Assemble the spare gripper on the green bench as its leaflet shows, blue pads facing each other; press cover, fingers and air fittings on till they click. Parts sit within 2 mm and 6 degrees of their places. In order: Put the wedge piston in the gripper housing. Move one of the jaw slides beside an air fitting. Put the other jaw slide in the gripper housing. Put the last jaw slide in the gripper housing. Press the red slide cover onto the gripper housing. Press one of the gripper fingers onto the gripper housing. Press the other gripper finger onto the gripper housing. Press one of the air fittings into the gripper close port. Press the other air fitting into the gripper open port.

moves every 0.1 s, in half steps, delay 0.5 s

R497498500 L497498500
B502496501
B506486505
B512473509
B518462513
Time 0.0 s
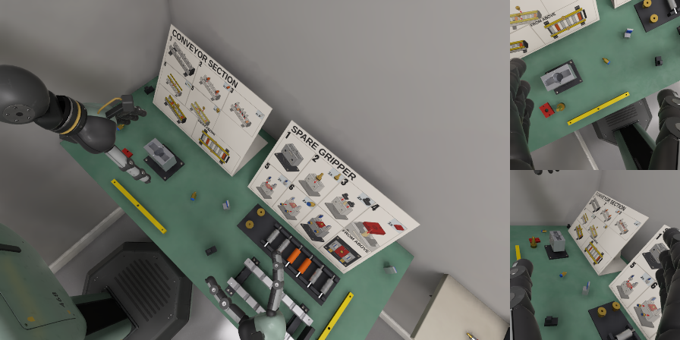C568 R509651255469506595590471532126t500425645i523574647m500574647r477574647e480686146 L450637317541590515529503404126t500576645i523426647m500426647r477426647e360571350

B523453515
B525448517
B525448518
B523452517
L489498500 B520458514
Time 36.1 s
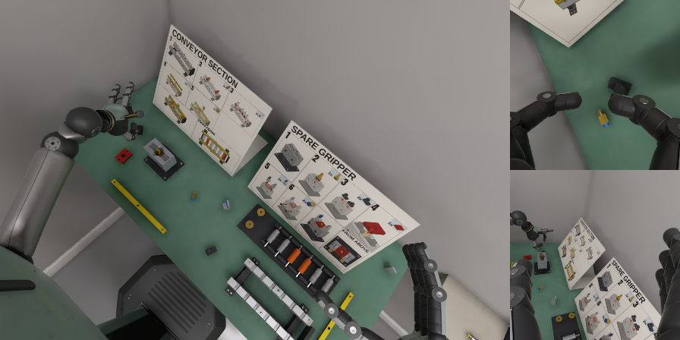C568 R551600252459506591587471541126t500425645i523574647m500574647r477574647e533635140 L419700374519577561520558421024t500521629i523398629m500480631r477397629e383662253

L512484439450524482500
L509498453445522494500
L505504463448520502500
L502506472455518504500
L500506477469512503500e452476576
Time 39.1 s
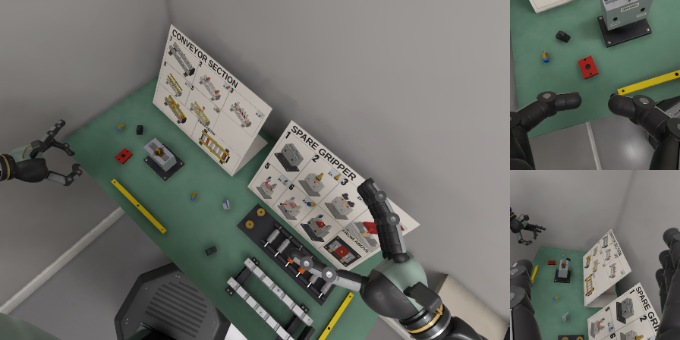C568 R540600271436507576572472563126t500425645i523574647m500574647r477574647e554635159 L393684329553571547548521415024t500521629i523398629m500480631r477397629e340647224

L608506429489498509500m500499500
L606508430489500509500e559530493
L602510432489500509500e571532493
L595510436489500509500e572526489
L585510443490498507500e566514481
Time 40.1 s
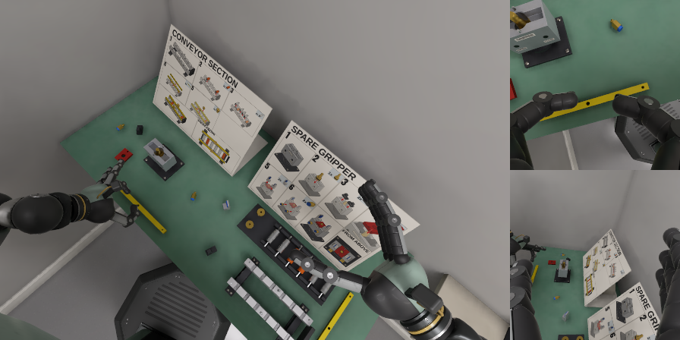C568 R540600270436507576572472563126t500425645i523574647m500574647r477574647e554635159 L439688300543583535547513413031t500525629i523398629m500476631r477397629e366657216

L584528442490500507500
L594538438489500509500
L599548435490500507500
L581558445492500506500
L560566461490500504500
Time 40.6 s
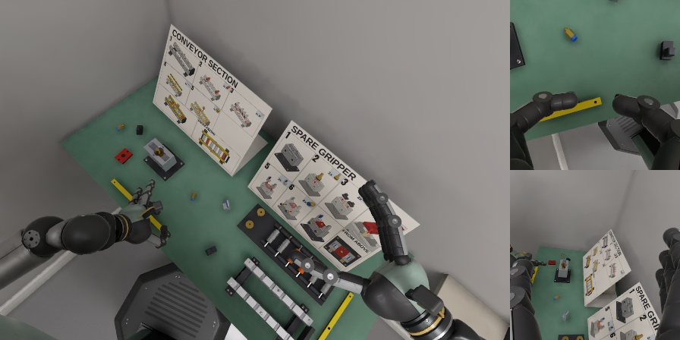C568 R540600270436507576572471563126t500425645i523574647m500574647r477574647e554635158 L456692289537588529547509412031t500526629i523398629m500476631r477397629e355657235

L534554477493500502500
L513538490
L501520499
hold
L499500499
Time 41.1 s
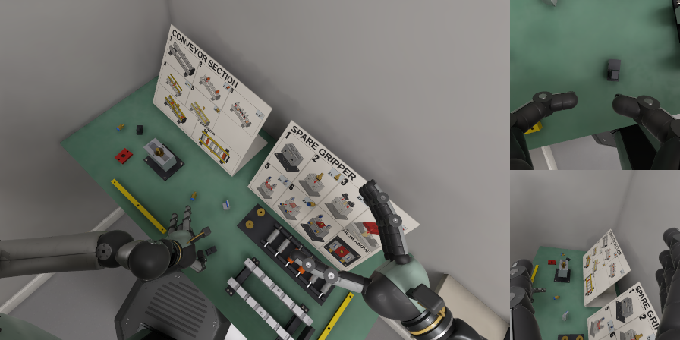C568 R540601270436506576572472563126t500425645i523574647m500574647r477574647e554635158 L481704274530593522547506412032t500526629i523398629m500476631r477397629e374661260

hold
hold
hold
hold
L494498500
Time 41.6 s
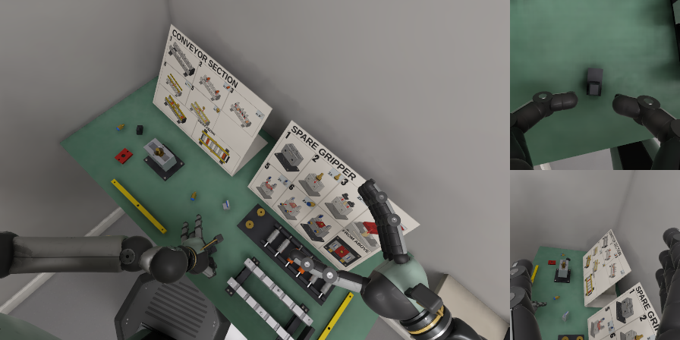C568 R540600270436506576572471563126t500425645i523574647m500574647r477574647e554635158 L486713271529594520548504412032t500526629i523398629m500476631r477397629e379662263

hold
hold
L499498499
hold
L500504500499500501500t500497500m500503500
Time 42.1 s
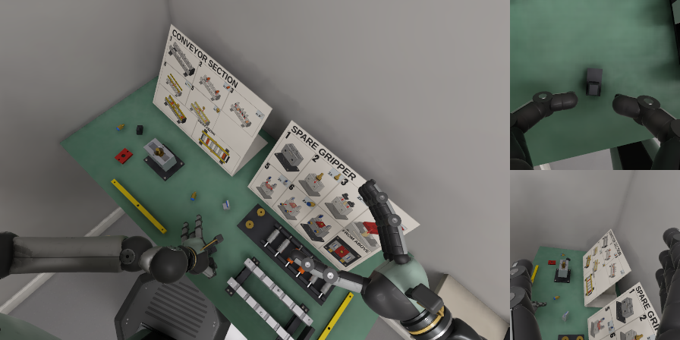C568 R540601270436506576572472563126t500425645i523574647m500574647r477574647e554635158 L486713271529594519547504412032t500526629i523398629m500476631r477397629e379662263

L501516504t500494500m500505500
L503526506m500505500
L502530507m500505500e507496521
L501526504m500505500
L499518501t500498500m500505500
L499510499t500497500m500505500
Lt500496500m500505500
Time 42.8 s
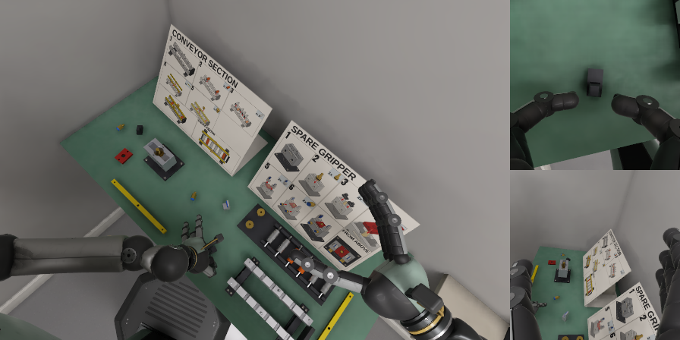C568 R540601270436506576572472563126t500425645i523574647m500574647r477574647e554635158 L486715271528594519547503412028t500524629i523398629m500478631r477397629e379662262

Lt500496500m500505500
Lt500496500m500505500
Lt500500499m500502499
L497500500t500498498i500502502m500506496r500503502
Lt500496496i500506505m500509493r500506505
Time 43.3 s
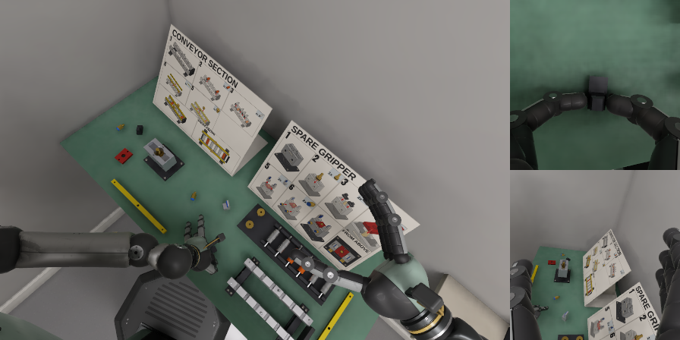C568 R540601270436506576572472563126t500425645i523574647m500574647r477574647e554635158 L487721272528594519547504412016t500519629i523398629m500486631r477397629e380661266

L497498500t500494496m500510493r500506505
L496492499t500493497i500506505m500511494r500506505
L496484499i500506505r500506505
L493474499501502499500t500492496i500506505r500507505
L483454500506508494500i500507505r500507504
L466436506514514488500r500507504
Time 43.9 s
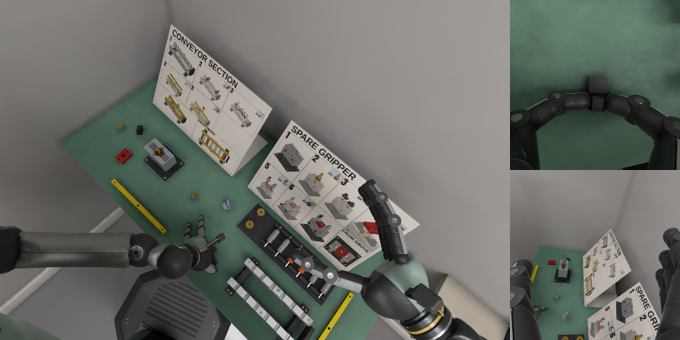C568 R540601270436506576572472563126t500425645i523574647m500574647r477574647e554635158 L487721272528594519547503412012t500518629i523401632m500488631r477401632e380661265

L444424518521522484500r500507504
L423424531524528484500i500502501r500507504e409412632
L412434542522532485500t500493496i500503501r500507504e405386630
L410448555521534490500i500503502r500507503e400382589
L413456564520536497500i500504502e398390546
